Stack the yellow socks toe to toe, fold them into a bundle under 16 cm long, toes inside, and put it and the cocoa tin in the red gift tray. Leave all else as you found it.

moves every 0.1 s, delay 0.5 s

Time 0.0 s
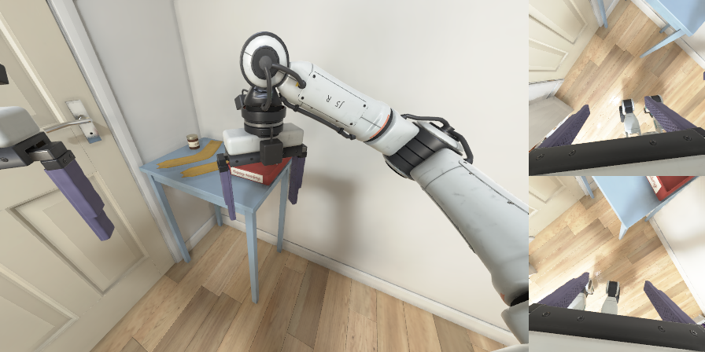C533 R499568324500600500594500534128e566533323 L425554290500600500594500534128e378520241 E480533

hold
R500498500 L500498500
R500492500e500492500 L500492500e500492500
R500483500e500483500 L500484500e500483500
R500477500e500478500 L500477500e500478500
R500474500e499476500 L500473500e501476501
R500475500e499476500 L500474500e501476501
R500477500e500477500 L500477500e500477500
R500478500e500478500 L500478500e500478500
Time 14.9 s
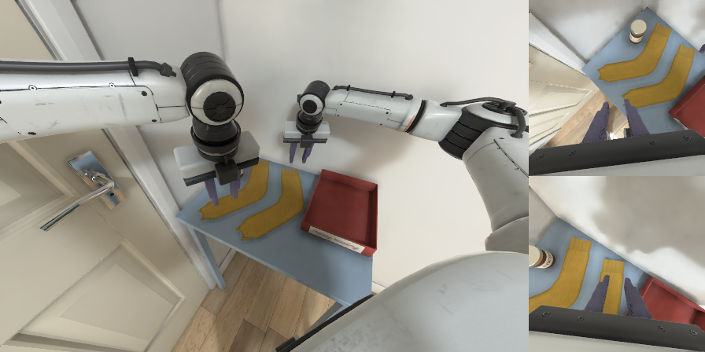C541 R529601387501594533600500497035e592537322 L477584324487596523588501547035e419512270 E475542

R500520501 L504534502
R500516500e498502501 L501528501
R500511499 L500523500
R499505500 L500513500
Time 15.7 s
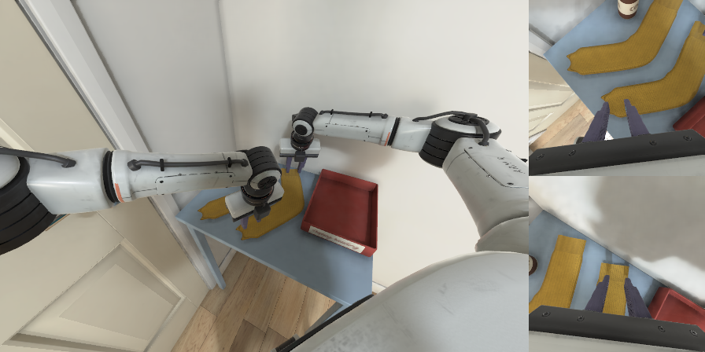C542 R529618392501594534600500497035e587543324 L489617329487597522587500550035e434531278 E475542

R498504503500499500500 L499505502500499500500
R495509506500498500500 L498510505500498500500
R495510506 L499511504
R497508504 L499508502500499500500
R499508501 L500507500
R500508500 L500507500
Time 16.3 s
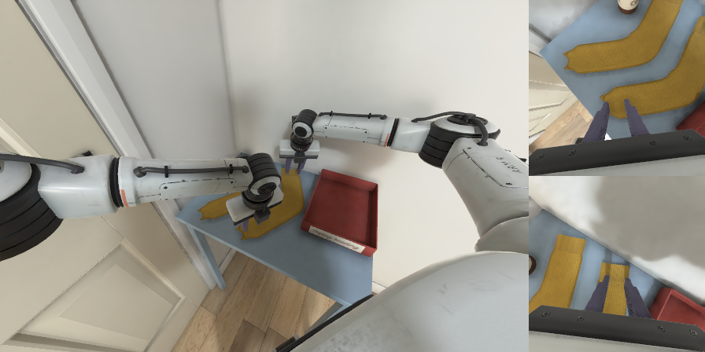C542 R528619392501594534600500497035e586544324 L489619329487597522587500550035e434533279 E475542

hold
hold
hold
R500502500500499500490 L504501503500500500490
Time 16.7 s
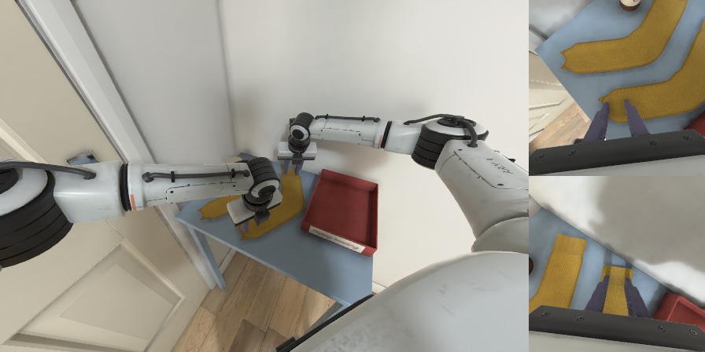C541 R527623394501594534600500498035e584546325 L488623330486597522585500552035e435536279 E475542

R500502500500499500490 L508501505500500500490e510499501
R500502500500500500490 L509501505500500500490
L507501504
R500502500499500500490 L504501502500500500490
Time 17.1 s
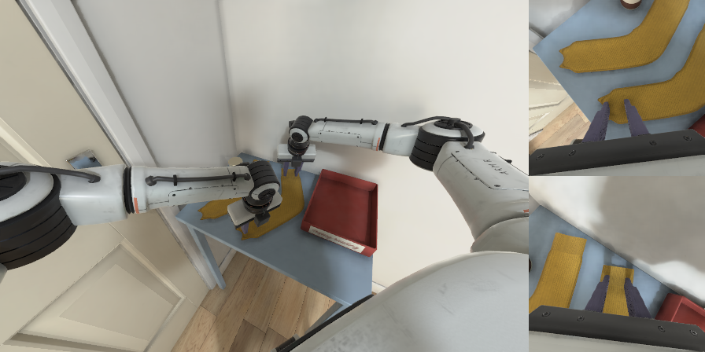C541 R527624394500594534600500498035e584546325 L488624330487597522585500552035e436536279 E475542

R501502500499500500490 L502501501500500500490
R501502500500500500490 L500501501500500500490
R501502500500500500492 L500501500500500500493
R500502500500500500495 L500501500500500500493
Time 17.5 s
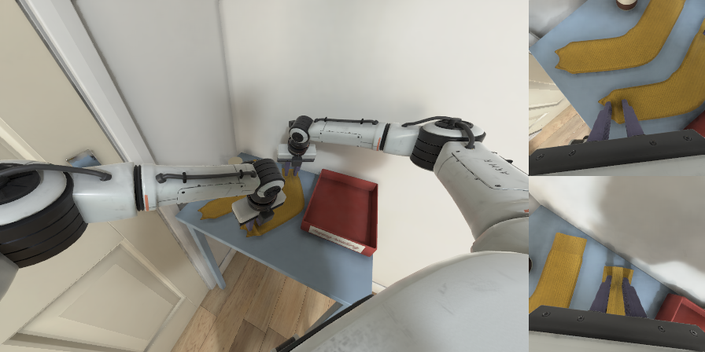C541 R526624394500594535600500499025e584546325 L491624332486597522585500552025e439536280 E475542

L500501500500500500493
hold
L500502500500500500495
hold
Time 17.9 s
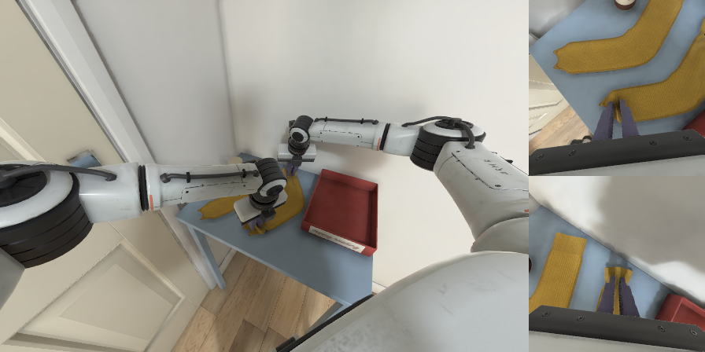C541 R527624394500594534600500499005e584546325 L491624332486597522585500552015e440536280 E475542

R500502500500500500490
hold
hold
R498492501 L496491502
R495482502499501500500 L493480503499501500500
